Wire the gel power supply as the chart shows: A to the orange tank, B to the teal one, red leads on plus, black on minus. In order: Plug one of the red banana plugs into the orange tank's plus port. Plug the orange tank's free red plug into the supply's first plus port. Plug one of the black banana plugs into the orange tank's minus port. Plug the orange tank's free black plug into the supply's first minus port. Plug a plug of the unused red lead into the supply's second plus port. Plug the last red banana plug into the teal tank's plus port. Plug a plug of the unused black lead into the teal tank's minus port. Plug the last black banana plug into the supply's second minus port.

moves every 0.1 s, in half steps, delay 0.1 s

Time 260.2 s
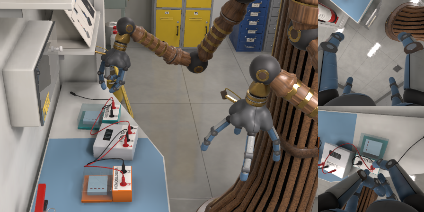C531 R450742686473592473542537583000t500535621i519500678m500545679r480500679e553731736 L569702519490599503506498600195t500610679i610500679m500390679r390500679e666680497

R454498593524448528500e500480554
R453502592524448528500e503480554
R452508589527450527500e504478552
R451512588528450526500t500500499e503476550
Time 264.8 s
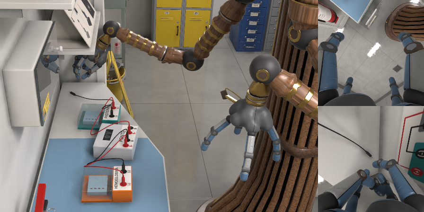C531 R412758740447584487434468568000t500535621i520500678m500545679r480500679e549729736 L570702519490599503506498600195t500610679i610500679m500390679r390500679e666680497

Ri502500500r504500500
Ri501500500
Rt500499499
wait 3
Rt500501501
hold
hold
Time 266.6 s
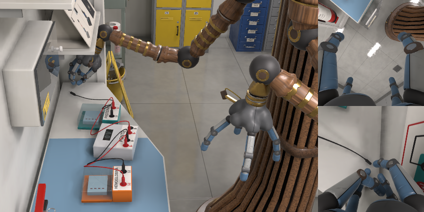C531 R407764733453587483429475566000t500534621i522500679m500545679r485500679e543726736 L569702519490599503506498600195t500610679i610500679m500390679r390500679e666680497

R493530490498498479500
R492530494501500476500
R492526497502500470500t500499499
R494518501502500467500
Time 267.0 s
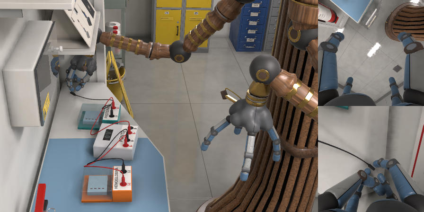C531 R405771731468593483425487565000t500535622i522500679m500545679r485500679e533719737 L570702519490599503506498600195t500610679i610500679m500390679r390500679e667680497

R499514502502500477500
R502514501
R504512501t500500501
R503508502
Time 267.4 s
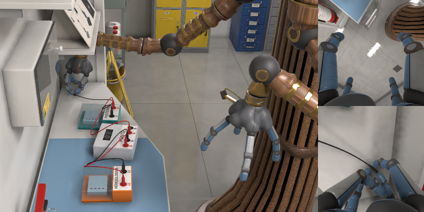C531 R405775731482597484424497565000t500534621i522500679m500545679r485500679e523710737 L569702519490599503506498600195t500610679i610500679m500390679r390500679e667680497

R502506501
hold
hold
Rt500500498
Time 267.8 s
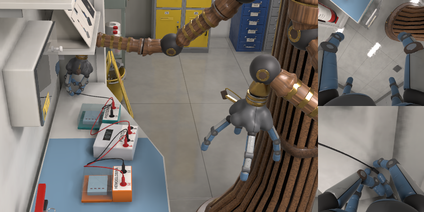C531 R405776731482597484424496565000t500534622i522500679m500545679r485500679e523711737 L570702519490599503506498600195t500610679i610500679m500390679r390500679e667680497

Rm500501501
hold
hold
Rt500500501
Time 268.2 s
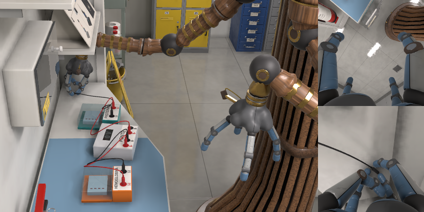C531 R405776731481597484424496565000t500534620i522500679m500545679r485500679e523711737 L570702519490599503506498600195t500610679i610500679m500390679r390500679e667680497

Rt500501502m499500500
hold
Ri494500499m499499499r503500500
Ri494500500m500499499
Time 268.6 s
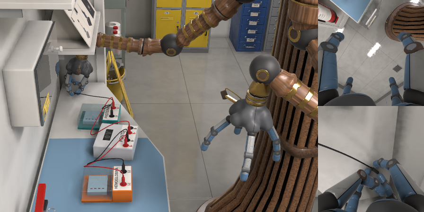C531 R405776731481597484424496565000t500535622i521500679m499545679r486500679e523711737 L569702519490599503506498600195t500610679i610500679m500390679r390500679e667680497

Rt500499499i494500500
Ri494500500m501499500
hold
Rm502500501
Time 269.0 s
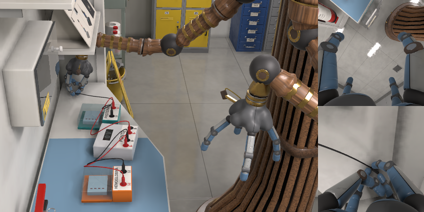C531 R405776731481597484424496565000t500534621i515500679m500544678r488500679e523711737 L569702519490599503506498600195t500610679i610500679m500390679r390500679e667680497

Ri497500500m501501501
Ri496500500r500499500
Ri496500499m499502501
Ri496500498m498502500
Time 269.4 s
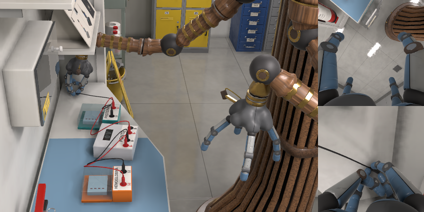C531 R405776731481597484424496565000t500534621i512500680m501545679r487500679e523711737 L570702519490599503506498600195t500610679i610500679m500390679r390500679e667680497

Rt500501501m497501500r501499499
Rt500500499i501500499m497501499r502500499
Ri504500500m498499499r504500498
Rt500500499i495500496m500498498r511500494
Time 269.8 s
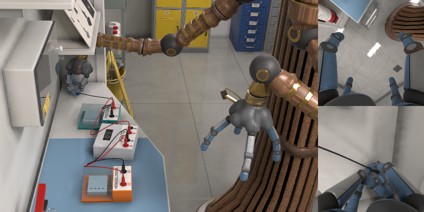C531 R405776731481597484424496565000t500534621i512500679m498546679r487500679e523711737 L569702519490599503506498600195t500610679i610500679m500390679r390500679e667680497

Ri488500493m502499500r511501494
Rt500500501i489500494r511501494
Ri490501495
Rt500500501i491500496
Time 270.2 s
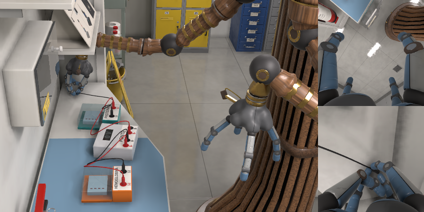C531 R405776731482597484424496565000t500534621i512500678m500545679r490500678e523711737 L569702519490599503506498600195t500610679i610500679m500390679r390500679e667680497

Rr511501494
Ri491500496r511500494
hold
hold
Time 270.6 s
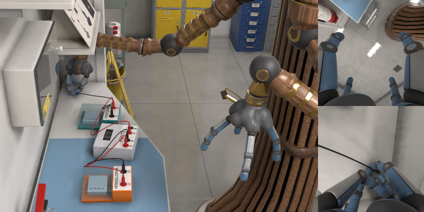C531 R405776731482597484424496565000t500534622i513500679m500545679r491501678e523711737 L569702519490599503506498600195t500610679i610500679m500390679r390500679e667680497

hold
R504494501499500504500
R508488503498500509500
R517482507498500516500
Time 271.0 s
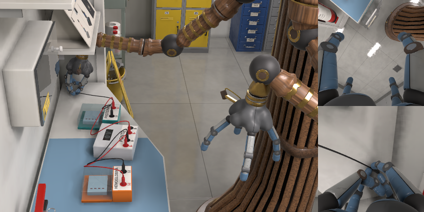C531 R405775731479596484424495565000t500534622i513500679m500545679r491501678e524711737 L569702519490599503506498600195t500610679i610500679m500390679r390500679e667680497

R524472508498500523500
R534462508497500528500
R539452511498500530500
R541444515498500526500
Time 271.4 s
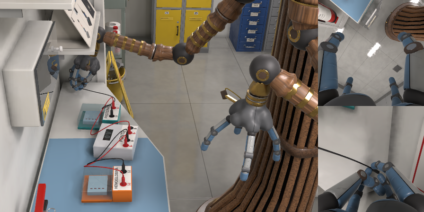C531 R410768732463591482426482565000t500534622i513500679m500545679r491501678e537722736 L570702519490599503506498600195t500610679i610500679m500390679r390500679e667680497

R539438514497500520500
R535440510498500513500e534516500
R534444505
R545436496491506498500
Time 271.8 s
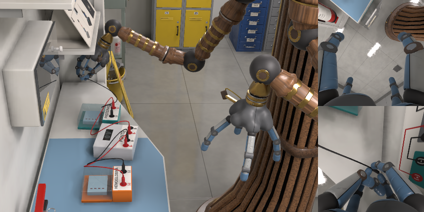C531 R418755735450585482430473566000t500534622i513500679m500545679r491500678e550729734 L570702519490599503506498600195t500610679i610500679m500390679r390500679e666680497

R559426484481514496500
R568428471472520492500
R574438457463526490500
R573452444459528488500
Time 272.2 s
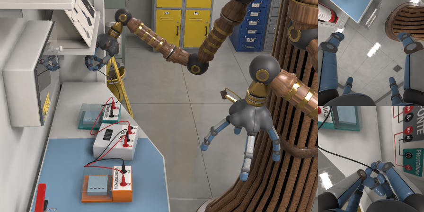C531 R431740730450583475438486577000t500534622i513500679m500545679r491500678e555732732 L570702519490599503506498600195t500610679i610500679m500390679r390500679e666680497

R573462434459528485500
R572472429459526485500
R570480425459526485500
R568488421459526482500
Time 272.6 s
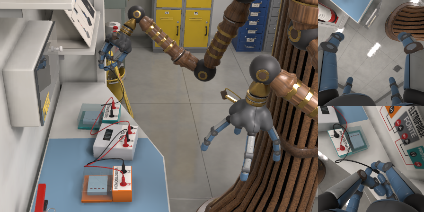C531 R446732715450578462456516589000t500534622i513500679m500545679r491501678e563737725 L569702519490599503506498600195t500610679i610500679m500390679r390500679e666680497

R568494421458524479500
R566498420459524478500
R565504418459524478500
R563508415459522478500
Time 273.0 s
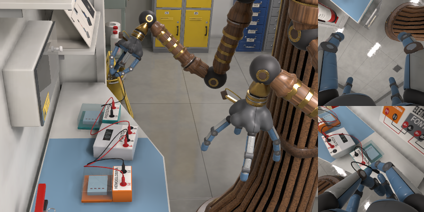C531 R462731694453571447482551584000t500534622i513500679m500545679r491501678e578742713 L570702519490599503506498600195t500610679i610500679m500390679r390500679e666680497

R561512416461520476500
R560516418462520474500
R559522419460520473500
R558528418461518472500e576498447
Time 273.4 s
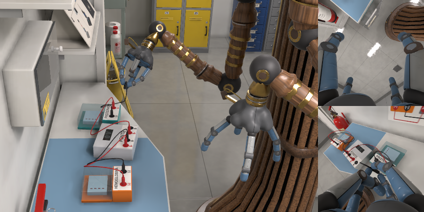C531 R474733677455563437503572570000t500534622i513500679m500545679r491501678e590743705 L570702519490599503506498600195t500610679i610500679m500390679r390500679e666680497

R554532420465516474500e575494446
R546534430473514480500
R540538442481508486500
R527538463490504493500
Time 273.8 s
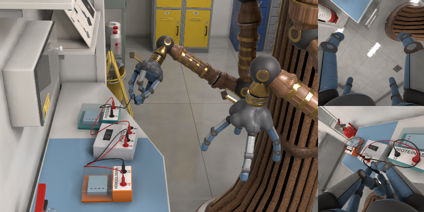C531 R485740660458555428524583550000t500534622i513500679m500545679r491501678e607742694 L570702519490599503506498600195t500610679i610500679m500390679r390500679e666680496

R515532479
R508520493
R503508500
R500502503
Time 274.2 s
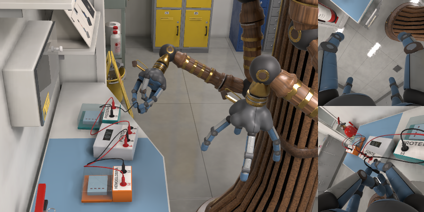C531 R487746655458554427527584547000t500534622i513500679m500545679r491501678e614740690 L570702519490599503506498600195t500610679i610500679m500390679r390500679e666680496

hold
hold
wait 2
R502498504498500499500
hold
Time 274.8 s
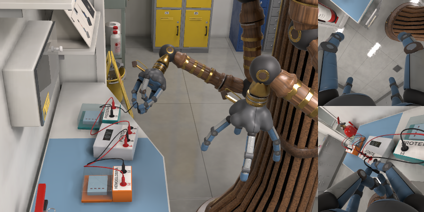C531 R487747655458554427526584547000t500534622i513500679m500545679r491501678e614740690 L570702519490599503506498600195t500610679i610500679m500390679r390500679e666680496

R500500503500500500500
R500500503
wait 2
Ri487499493m500495500r507499496
Rr510499494
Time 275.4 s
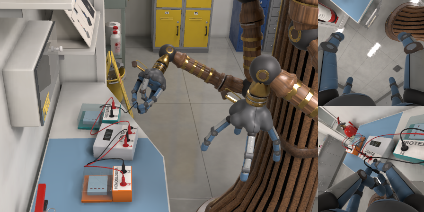C531 R487747655458554427527584547000t500534622i513500679m500545679r491501678e614741690 L570702519490599503506498600195t500610679i610500679m500390679r390500679e666680496

Ri487499492r512498492
Rm501495500r513499492
Ri487501492
Ri487502492m501496500r513501492
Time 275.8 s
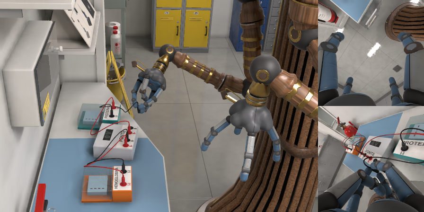C531 R487747655458554427527584547000t500534622i512499679m500539679r491499677e614741690 L570702519490599503506498600195t500610679i610500679m500390679r390500679e666680496

hold
hold
hold
R488498479
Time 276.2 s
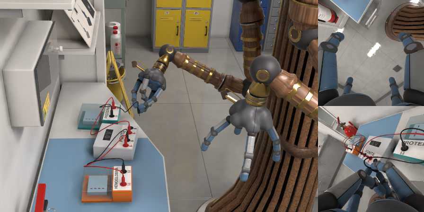C531 R487747655458554427527584547000t500534622i512500679m501537679r491500677e614741690 L570702519490599503506498600195t500610679i610500679m500390679r390500679e666680496

R476500455502500501500
R471504444
R472508447502500501500
R478510459
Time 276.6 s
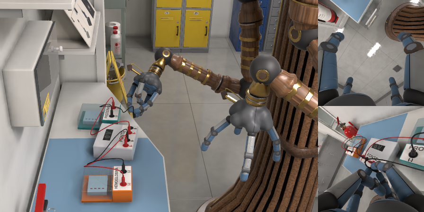C531 R482747646459555427526584548000t500534622i512500679m501537679r491500677e610741692 L570702519490599503506498600195t500610679i610500679m500390679r390500679e666680496

R486510472500500503500
R492510487
R498510496
R502508501
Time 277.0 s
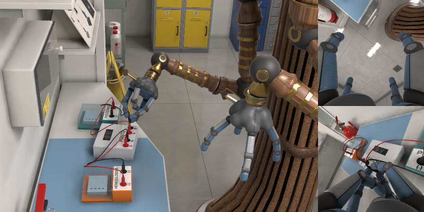C531 R479750640458555428525583549000t500534622i512500679m501537679r491500677e607742694 L570702519490599503506498600195t500610679i610500679m500390679r390500679e666680496

R502506501
hold
hold
R502500504
hold
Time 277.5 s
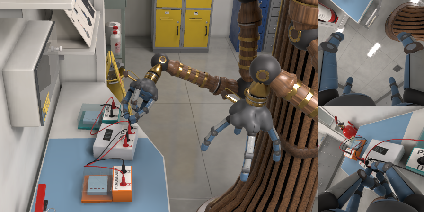C531 R479751640458555428525584549000t500534622i512500679m501537679r491500677e608742693 L570702519490599503506498600195t500610679i610500679m500390679r390500679e666680496

hold
hold
R502500501
R502500501502500501500
R502504501
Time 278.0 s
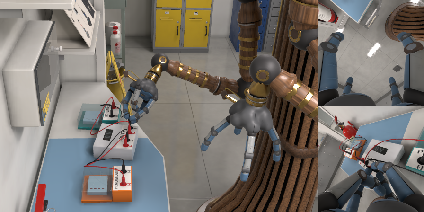C531 R479751640458555428525583549000t500534622i512500679m501537679r491500677e608742693 L570702519490599503506498600195t500610679i610500679m500390679r390500679e666680496

R503506502503500500500
R503506502506500495500
R502504501509500494500
R500502503
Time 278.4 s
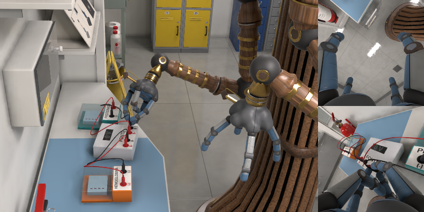C531 R479753640459559431527580553000t500534622i512500679m501537679r491500677e607742694 L570702519490599503506498600195t500610679i610500679m500390679r390500679e666680496

R502500504503500500500
hold
hold
R503500510503500492500
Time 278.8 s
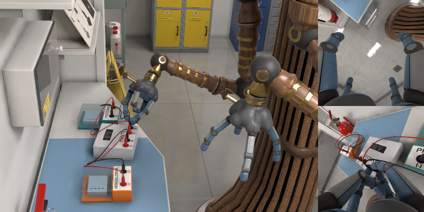C531 R479753640459560431527580554000t500534622i512500679m501536679r491500677e607742694 L570702519490599503506498600195t500610679i610500679m500390679r390500679e666680496

R504502515508500486500
R502502511517500483500
R500502503527500483500
R498502499531500481500
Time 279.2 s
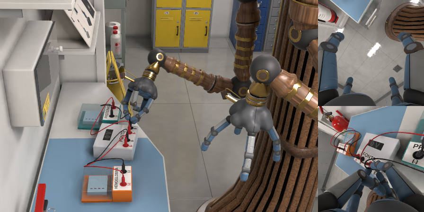C531 R479754642466570438535571561000t500534621i512498679m501536679r491499677e601743697 L570702519490599503506498600195t500610679i610500679m500390679r390500679e666680496

R500502497531500481500
R500504497530498482500
R500506497529498484500
R500508500526500485500
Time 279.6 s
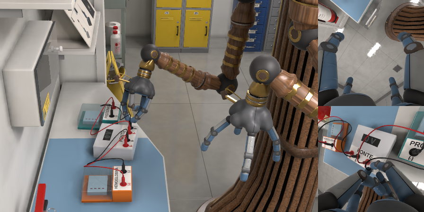C531 R479755642476586455543551575000t500534622i512498679m501536679r491498677e586743703 L569702519490599503506498600195t500610679i610500679m500390679r390500679e666680496

R502510501522500487500
R502514501i491504496m499503500r506504497
R503518502504500495500i491508496r509507496
R504520505i491510497r510509495
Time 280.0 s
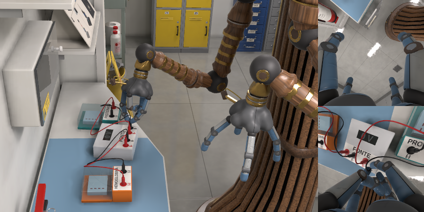C531 R479756642482592466546538580000t500534622i512497678m500538679r491497677e574741705 L570702519490599503506498600195t500610679i610500679m500390679r390500679e666680497

R502520504r511509494
Ri490509495r512509493
R502516504i488509493r513509492
R502508501
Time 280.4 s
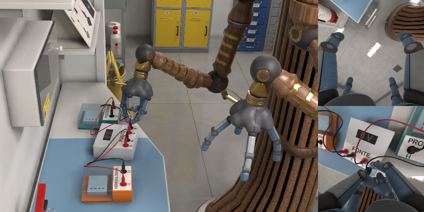C531 R479757642482592466546538580000t500534622i512498679m500539679r491498678e575741705 L570702519490599503506498600195t500610679i610500679m500390679r390500679e666680496

R500498500
R502498501
Ri492499496r505498497
Ri488496493r509495495
